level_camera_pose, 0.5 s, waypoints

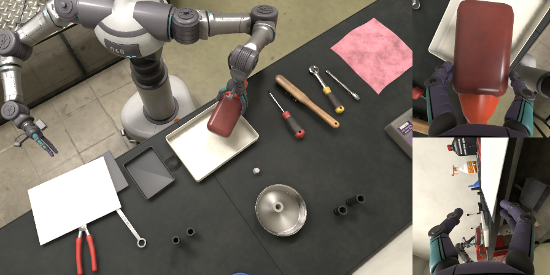R -490 917 299, 70 11 -71, -8 99 7, 50, tips 0 -31 96, 8 30 97, -8 31 97. L 77 859 430, -15 94 -30, -89 1 45, 77, tips 0 44 96, 8 -43 97, -8 -43 97. Camera 965, 0 94 35, 100 0 0
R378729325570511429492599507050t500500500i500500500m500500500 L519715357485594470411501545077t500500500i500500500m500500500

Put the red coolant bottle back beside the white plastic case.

L517722357487597480416500554062t500457495i500539497m500539497
